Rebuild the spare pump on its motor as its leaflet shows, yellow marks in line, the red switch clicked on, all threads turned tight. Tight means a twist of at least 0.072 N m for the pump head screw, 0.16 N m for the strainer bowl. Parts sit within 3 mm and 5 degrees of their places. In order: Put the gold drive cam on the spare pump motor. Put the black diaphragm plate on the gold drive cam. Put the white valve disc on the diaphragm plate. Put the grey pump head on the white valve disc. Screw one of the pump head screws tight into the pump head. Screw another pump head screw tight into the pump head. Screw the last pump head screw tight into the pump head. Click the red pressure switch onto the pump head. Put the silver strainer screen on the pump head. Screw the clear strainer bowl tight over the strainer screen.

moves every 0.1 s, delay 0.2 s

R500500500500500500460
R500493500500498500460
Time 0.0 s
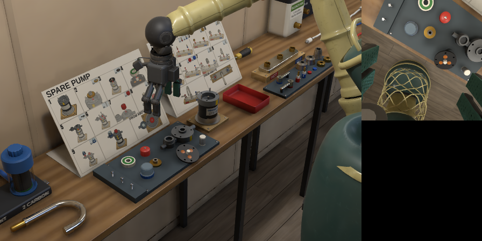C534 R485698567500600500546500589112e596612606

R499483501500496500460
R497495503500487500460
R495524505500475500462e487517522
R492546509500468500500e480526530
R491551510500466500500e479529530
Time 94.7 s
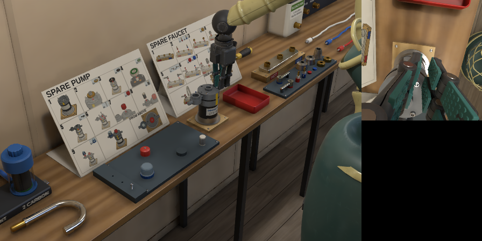C534 R535724649500600500567500426013e636607617

R496501502500468500500e508517525
R497501500500483500500e504509513
R498501499500495500500
hold
hold
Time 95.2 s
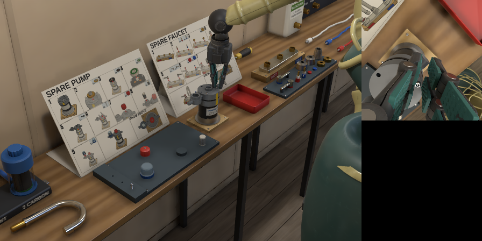C534 R533724651500600500596500473013e641617632

R500501500500500500487
hold
R500500500500501500500
hold
hold
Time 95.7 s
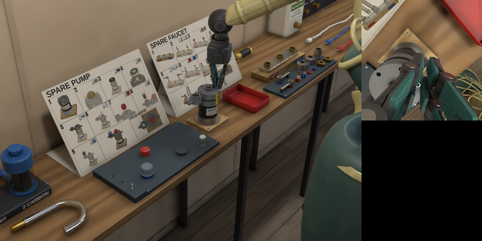C534 R533724651500600500597500474007e641617632

hold
R501501499500509500500
R503501498500519500500
R504501497501527500500e493486480
R504501497501531499500e491485477
R504501496500533499500
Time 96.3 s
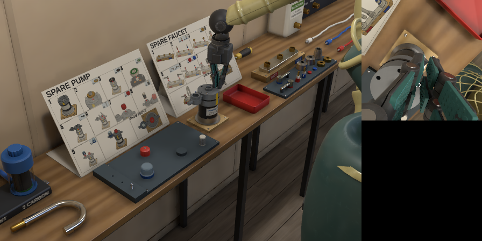C534 R533724650500600500592500461007e640615629

R503501495500533500500
R503501495500533499500e485484471
R502501495500531499500e485487473
R501501495500526499500e486489476
R501501496500520500500e488492481
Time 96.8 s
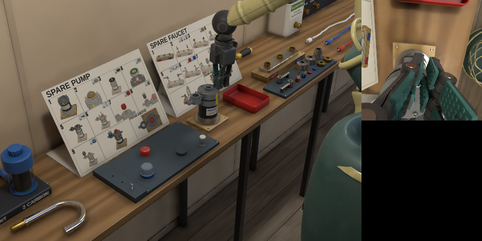C534 R535724649499600500558500419007e634607615

R500501498500511500500e493496490
hold
hold
R499501499500500500510
R499501499500500500509
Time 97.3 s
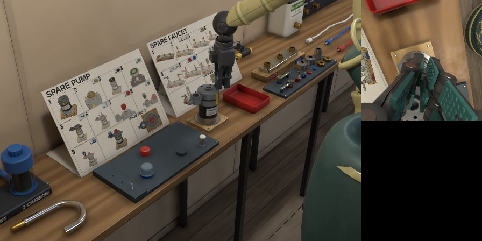C534 R536724647500600500525500403007e630603607

hold
R500501500
hold
hold
hold
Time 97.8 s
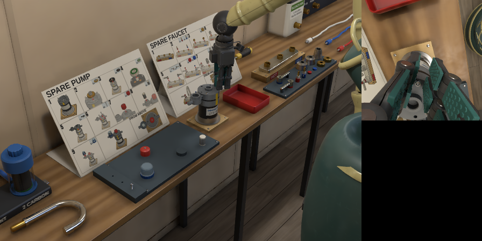C534 R536724647499600500525500403017e630603607

R500500499
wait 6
R499500501500492499500
R499500502500484499500
R499500503500482500500e510508518
R499500502500481500500
R497500503500476500500
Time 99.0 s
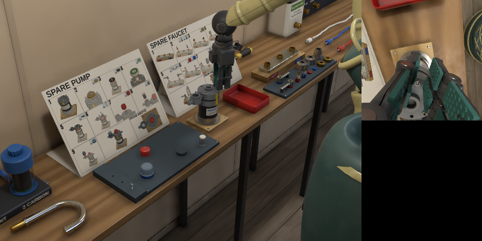C534 R536724647500600500536500407016e631604609

R496500504500469500500e513515529
R495500504500463500500e516520535
R495500505500459500500e515522535
R495501503500464500500e510519529
R496502501500474500500e506514521
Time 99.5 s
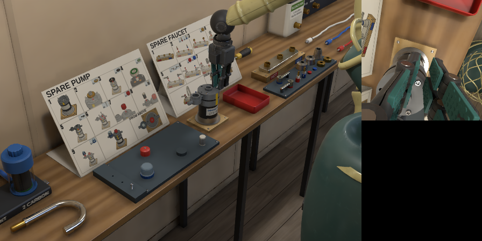C534 R534724649500600500578500437017e638611623

R498501499500486500500
R499501499
hold
hold
R500501499500500500484
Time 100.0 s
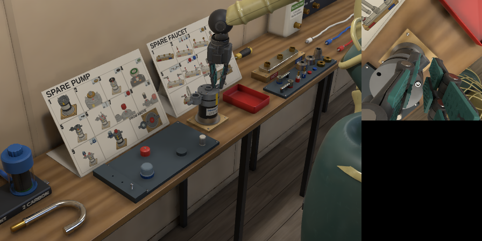C534 R533724650500600500597500474016e641617632

hold
hold
R500501500
hold
hold
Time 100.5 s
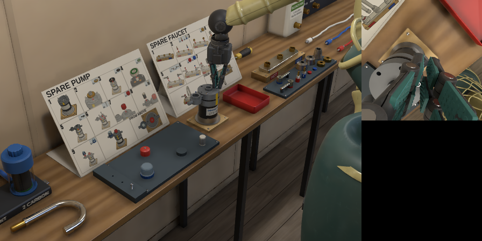C534 R533724650500600500597500474007e641617633

R501501499500510500500
R503501498500520500500
R504501497500527500500e493487480
R504501497500531499500e491485477
R504501496500533499500e487483473
R504502495500533499500e486483472
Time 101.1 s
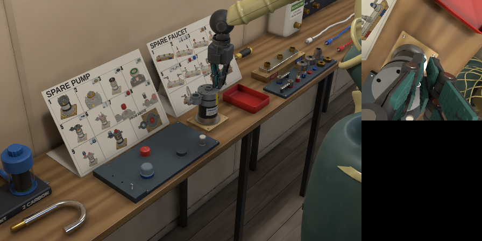C534 R533724650499600500590501456007e640614627

R503502495500533499500e485484471
R503502495500532499500e484486471
R502502495500527499500e486489475
R501502496500520499500e488492481
R501502497500511499500
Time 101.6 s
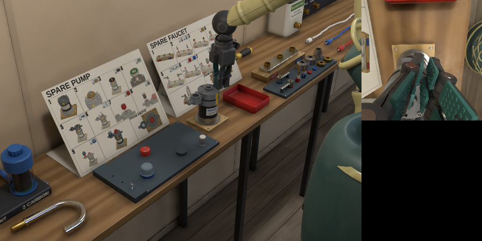C534 R535724648499600500543500410008e633605613

hold
hold
R500502499500500499510
R500501499500500499508
hold
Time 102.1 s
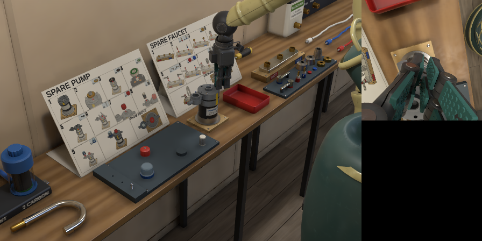C534 R536724647499600500525500403008e630603607

hold
hold
R500501499
R500500499
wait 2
R500501506500487500497
R498501510500476500500e512512527
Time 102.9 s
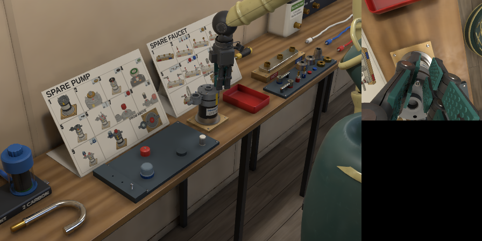C534 R536724647500600500525500403016e630603607

R493501506500483500500
R489501498500494500500
R490501491
R499501489
R510501495
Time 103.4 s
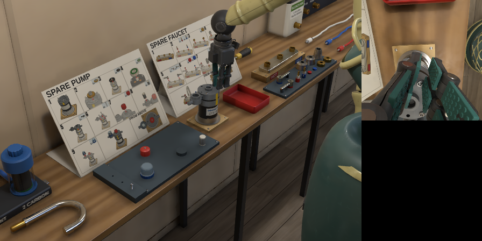C534 R535724649500600500546500411014e632606614

R514501503
R510501507
R501501508e500504509
R491501504
R486501497
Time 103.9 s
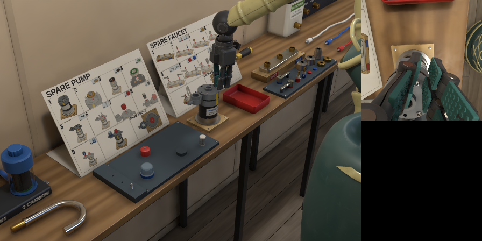C534 R536724648499600500546501411013e634605612

R491501491
R500501490
R509501495
R513501502500498500500
R508501505499488499500e513507515
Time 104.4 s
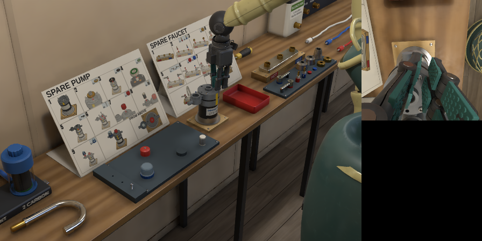C534 R533724647500600500547500412013e632605612

R500500505499476499500e510514527
R494500505499463499500e512520536
R492500505500455500500e513524539
R494501504500459500500e511522534
R496501502500468500500e507518525
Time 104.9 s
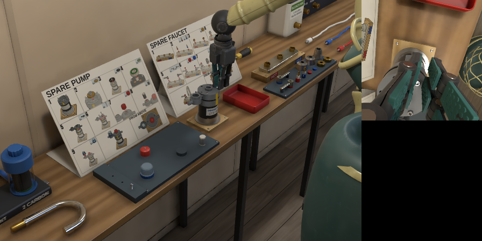C534 R535724649500600500573500432013e638610622

R497501500500482500500e503510514
hold
hold
hold
R500501500500501500487
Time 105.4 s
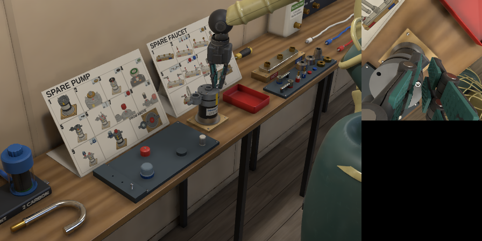C534 R533724650500600500597500474013e641617633

hold
hold
hold
hold
hold
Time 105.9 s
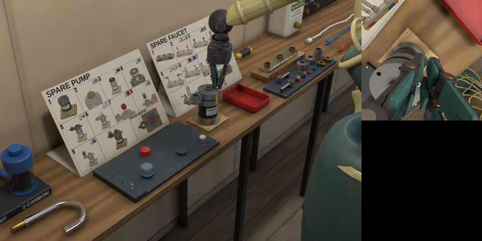C534 R533724650500600500596500474007e641617633

R501501499500509500500
R503502498500519500500
R504502497500527499500e492487480
R504502496500531499500e490485476
R504502496500533499500e488483473
R504502495500534499500e486483471
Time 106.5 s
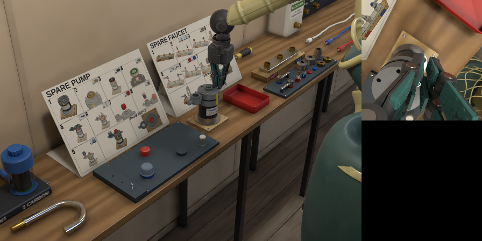C534 R534724650499600500587500451007e640614628

R504502495500534499500e484484470
R503502495500533499500e484485470
R502502495500527499500e485488475
R502502496500520499500e488491481
R502502497500512499500e492495489
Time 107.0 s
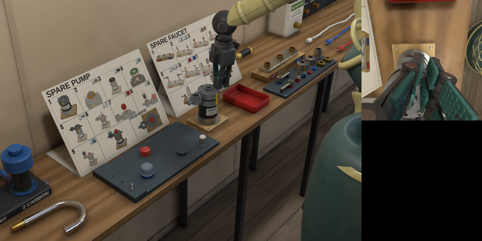C534 R535724648499600500544500410008e633605613

R501502498
hold
hold
R501502499500500499510
R501501499500500499508
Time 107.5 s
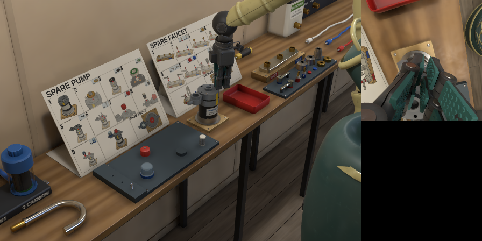C534 R536724647499600500526500403007e630603608

hold
hold
R500501499
hold
R500500500
